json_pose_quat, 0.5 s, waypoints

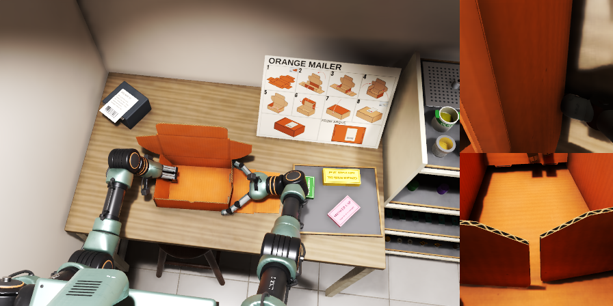R 554 -117 22, 3 91 -41, 100 -1 4, 126, tips 0 -87 137, 12 84 140, -12 82 141. L 570 88 17, 20 -36 -91, 4 93 -36, 31, tips 0 27 131, 12 -22 132, -12 -20 127. Base. Camera 41 -193 1398, 42 5 -91, 12 -99 0
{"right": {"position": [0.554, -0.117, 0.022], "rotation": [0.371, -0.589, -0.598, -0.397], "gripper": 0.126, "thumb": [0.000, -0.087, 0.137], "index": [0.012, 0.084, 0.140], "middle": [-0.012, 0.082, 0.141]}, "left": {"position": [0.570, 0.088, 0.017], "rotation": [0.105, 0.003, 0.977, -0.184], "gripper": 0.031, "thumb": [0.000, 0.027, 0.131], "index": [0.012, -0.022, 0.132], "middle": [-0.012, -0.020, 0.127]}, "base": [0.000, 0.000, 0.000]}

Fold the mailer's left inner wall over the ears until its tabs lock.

{"right": {"position": [0.552, -0.113, 0.020], "rotation": [0.374, -0.589, -0.596, -0.398], "thumb": [0.000, -0.072, 0.145], "index": [0.012, 0.073, 0.145], "middle": [-0.012, 0.068, 0.147]}, "left": {"position": [0.570, 0.089, 0.016], "rotation": [0.107, 0.001, 0.975, -0.193], "gripper": 0.005, "thumb": [0.000, 0.003, 0.117], "index": [0.012, -0.010, 0.126], "middle": [-0.012, -0.003, 0.123]}, "base": [0.000, 0.000, -0.001]}
